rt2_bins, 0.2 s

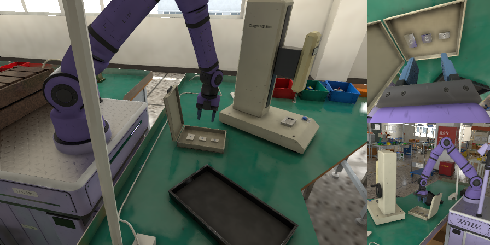R 648 223 142, -6 0 -100, 100 -4 -6, 52. Camera 719 -629 614, -17 84 -51, 98 20 0

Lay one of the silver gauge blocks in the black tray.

0 147 128 102 126 123 128 115
